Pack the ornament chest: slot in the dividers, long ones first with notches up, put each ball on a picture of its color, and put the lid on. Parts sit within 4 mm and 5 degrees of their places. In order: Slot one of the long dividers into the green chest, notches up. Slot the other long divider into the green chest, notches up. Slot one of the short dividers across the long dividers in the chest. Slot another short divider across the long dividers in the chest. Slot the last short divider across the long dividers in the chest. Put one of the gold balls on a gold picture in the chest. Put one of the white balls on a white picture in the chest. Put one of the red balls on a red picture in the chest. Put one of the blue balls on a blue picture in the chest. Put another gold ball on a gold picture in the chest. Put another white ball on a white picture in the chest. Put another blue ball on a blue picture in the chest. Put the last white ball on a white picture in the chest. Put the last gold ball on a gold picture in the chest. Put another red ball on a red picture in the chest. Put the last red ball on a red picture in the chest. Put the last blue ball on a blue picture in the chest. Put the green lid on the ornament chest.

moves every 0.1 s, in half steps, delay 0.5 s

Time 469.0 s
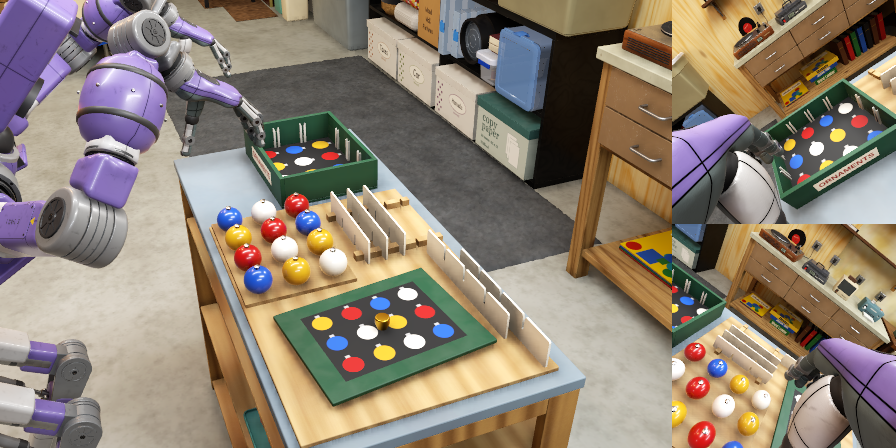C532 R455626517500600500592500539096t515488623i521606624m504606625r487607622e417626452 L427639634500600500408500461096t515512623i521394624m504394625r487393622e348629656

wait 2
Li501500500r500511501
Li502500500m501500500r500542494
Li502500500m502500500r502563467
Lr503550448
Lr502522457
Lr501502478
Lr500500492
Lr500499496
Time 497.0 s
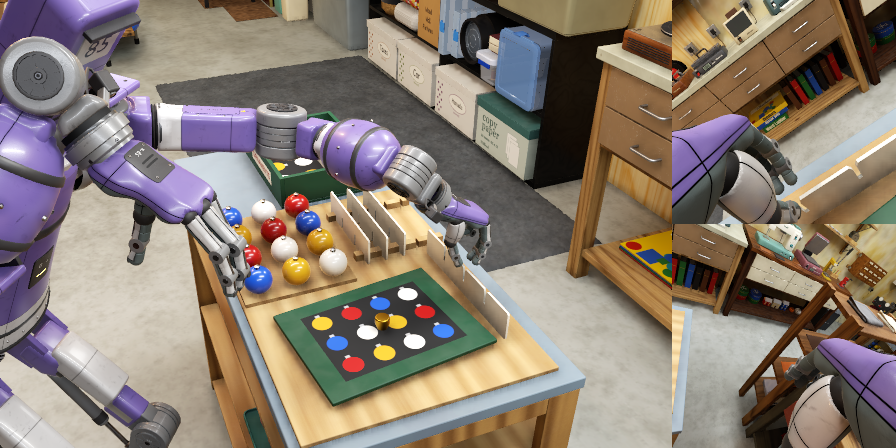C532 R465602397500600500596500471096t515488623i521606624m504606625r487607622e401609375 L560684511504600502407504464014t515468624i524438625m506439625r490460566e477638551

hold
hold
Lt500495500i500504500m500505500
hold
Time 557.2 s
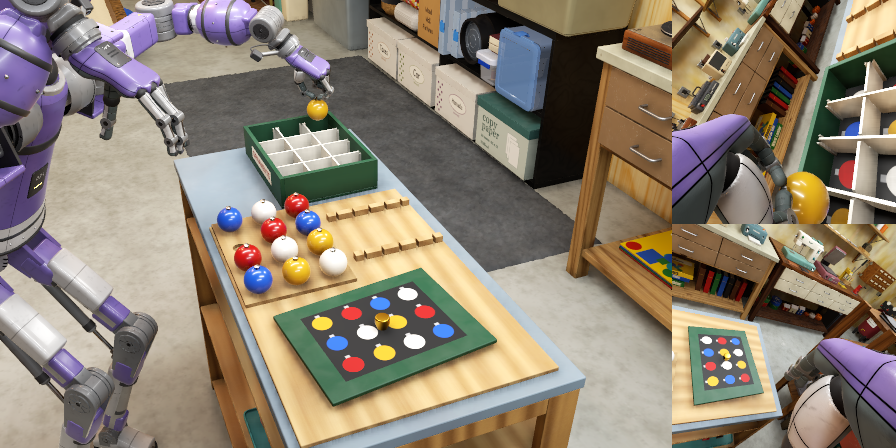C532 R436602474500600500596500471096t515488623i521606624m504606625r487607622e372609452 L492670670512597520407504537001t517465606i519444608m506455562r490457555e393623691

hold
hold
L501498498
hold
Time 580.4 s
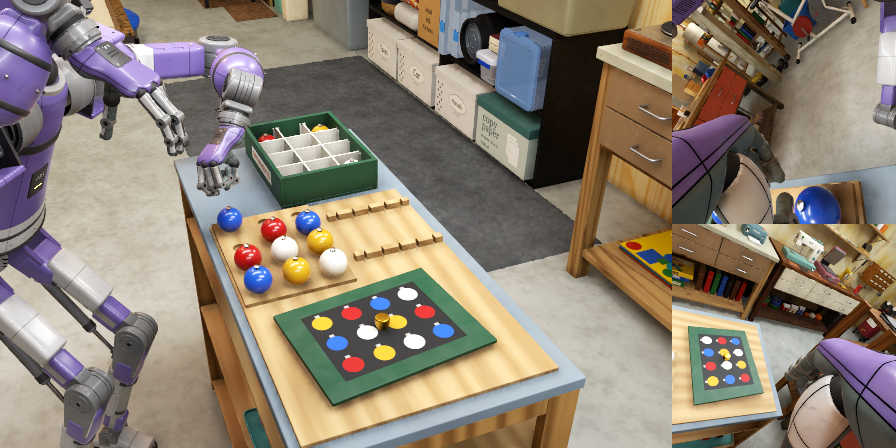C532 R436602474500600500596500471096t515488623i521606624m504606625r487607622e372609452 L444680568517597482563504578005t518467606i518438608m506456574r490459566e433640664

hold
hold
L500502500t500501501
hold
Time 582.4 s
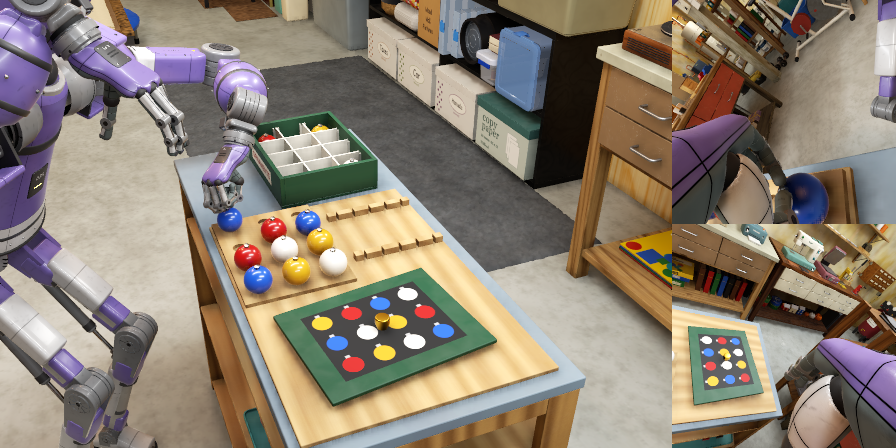C532 R437602474500600500596500471096t515488623i521606624m504606625r487607622e372609452 L446687566517597482563504578000t517465606i519444608m506456569r490459561e433643662

L548456561500482500500m500500497r500499498
L559480577500480500500
L564494580502480501500
L564500580502478501500
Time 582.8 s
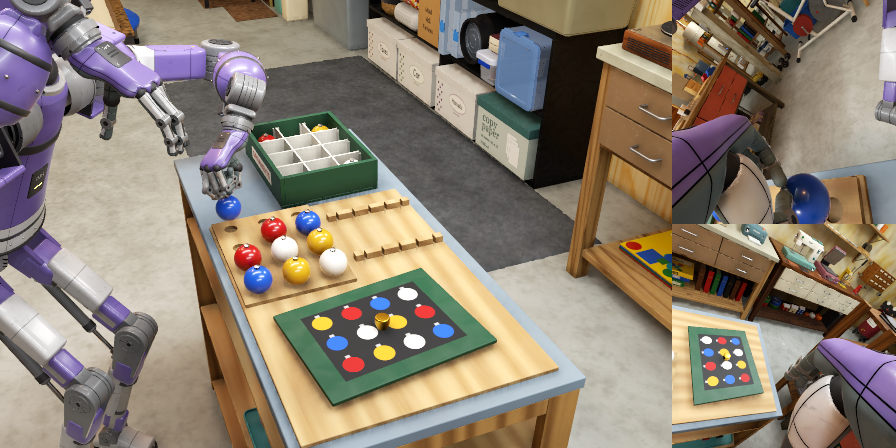C532 R436602474500600500596500471096t515488623i521606624m504606625r487607622e372609452 L447674568518597482560504580000t518465607i519444609m506456566r490458558e434637663

L564502580502478501500
L562502579500478500500
L557502573500480500500e481488517
L552506566502482501500e481486517
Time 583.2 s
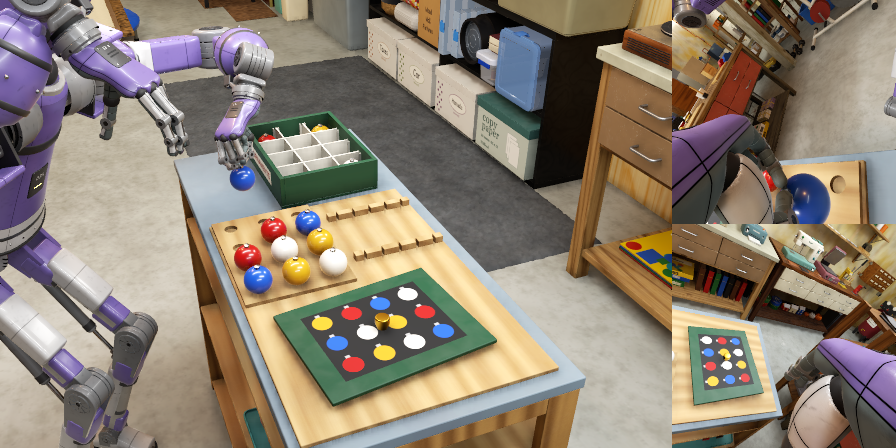C532 R436602475500600500596500471096t515488623i521606624m504606625r487607622e372609452 L457668580520597484550504586000t518465607i518444609m506456563r490457556e427634671

L539512551502484501500e487494511
L528518535502488501500
L517522519
L508514507501498498500
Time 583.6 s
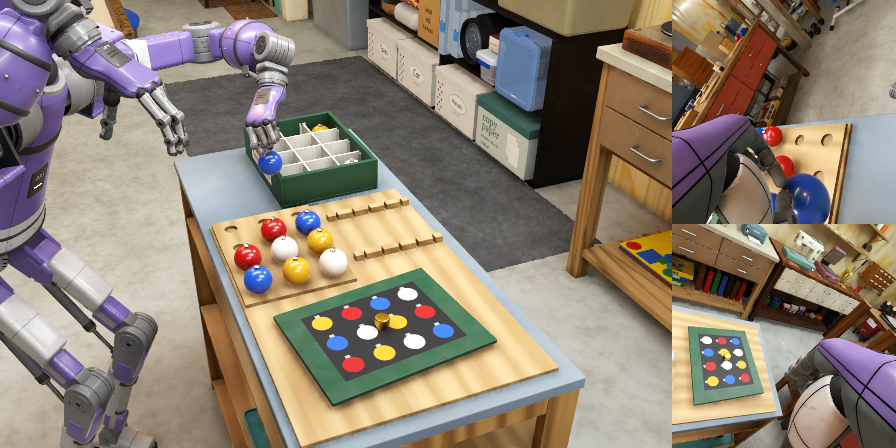C532 R436602474500600500596500471096t515488623i521606624m504606625r487607622e372609452 L470669597521597488536504593000t518465607i518444609m506456563r490457556e421632676

hold
L500500500
hold
L500504500
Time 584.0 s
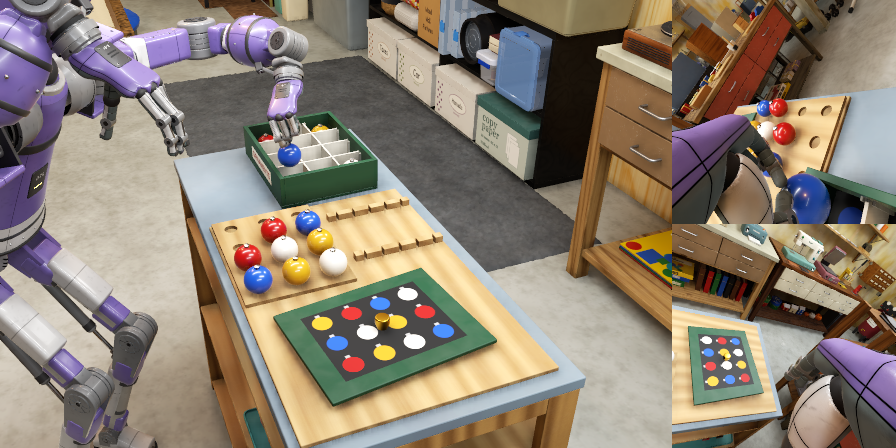C532 R436602474500600500596500471096t515488623i521606624m504606625r487607622e372609452 L478671607521597490526504596000t518465607i518444609m506456563r490457556e419632678

L500522500501502503500
L500544500501504505500
L500556500502504504500
L500556500
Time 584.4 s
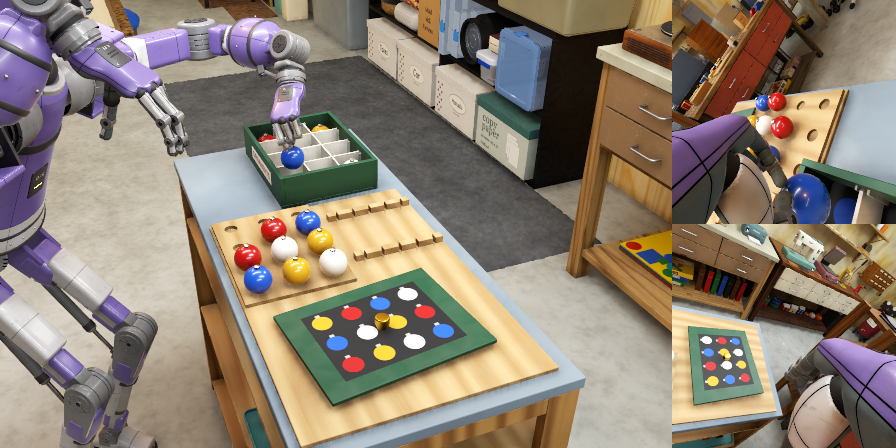C532 R436602474500600500596500471096t515488623i521606624m504606625r487607622e372609452 L478673607522597491526503597000t518465607i518444609m506456563r490457556e419632678

L500546500
L500534500
L500522500
L500514500
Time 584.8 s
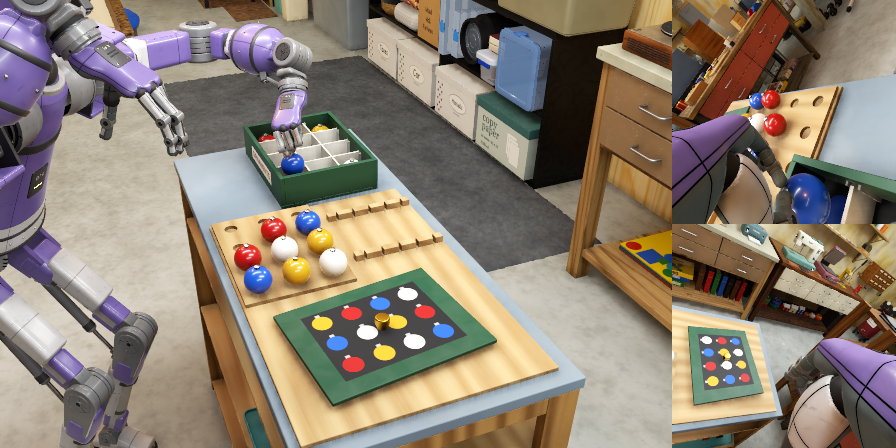C532 R437602474500600500596500471096t515488623i521606624m504606625r487607622e372609452 L478682607519598491528503596000t518465607i518444609m506456563r490457556e420634677

L500508500
hold
hold
L500500500500502500500t500497498i501503498
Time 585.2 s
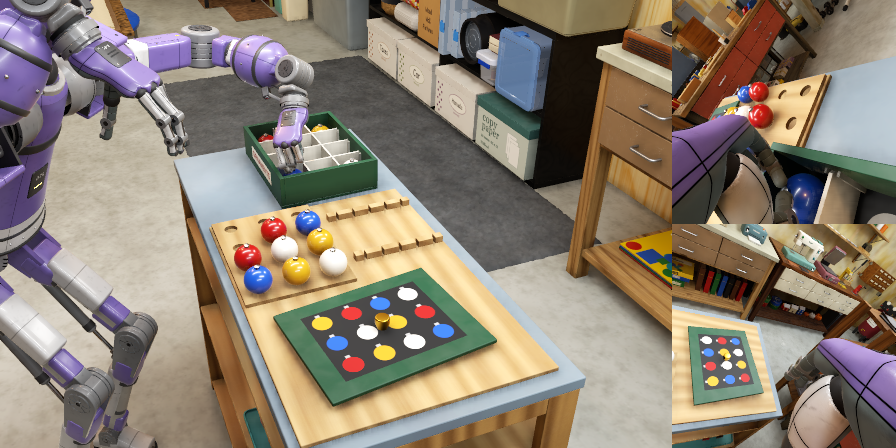C532 R436602474500600500596500471096t515488623i521606624m504606625r487607622e372609452 L478688607519598491528503596000t518465607i518444609m506456563r490457556e420637676

L500500500500504500500t501500500i500501500
L500498500500504500500t500501500i500499500
L500496500500504500500t500502500i500498500
Lt500503500i500497500
Lt500503500i499494500m500501505r500502504
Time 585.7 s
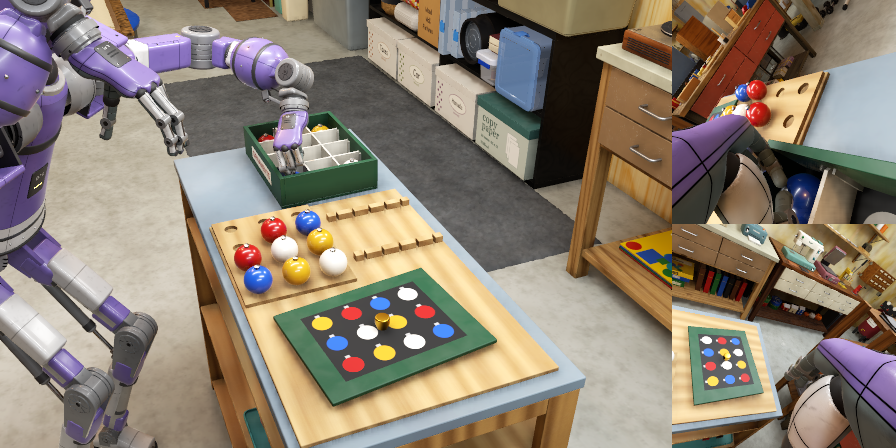C532 R436602474500600500596500471096t515488623i521606624m504606625r487607622e372609452 L478689607519598491528503596000t517465607i519444609m506456563r490457556e420637676

Lt500501500m500501507r500501505
Lm500500508r500501505
L501496498i500500499m500500506r500501506
L500476500m500499503
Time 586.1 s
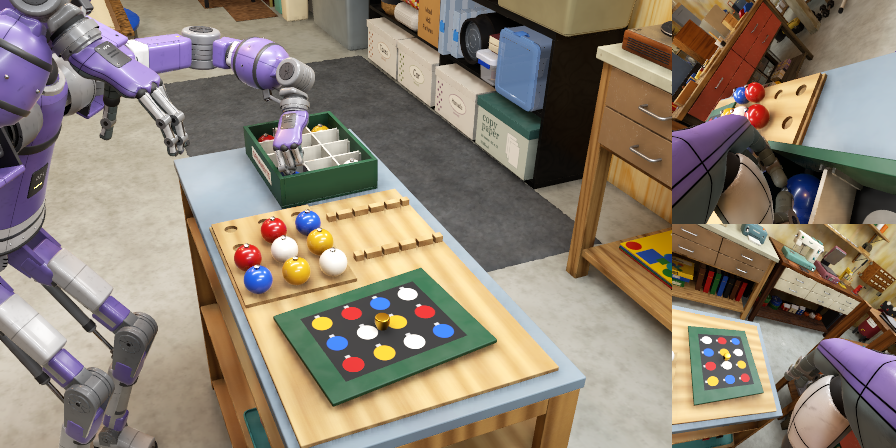C532 R436602474500600500596500471096t515488623i521606624m504606625r487607622e372609452 L478689607519598491531503595002t518467606i519443609m506456563r490457556e421637676

L501454494m500500502
L506442471500498500500r500500502
L512444440500494500500m500500501
L519464413500488500500e544494461
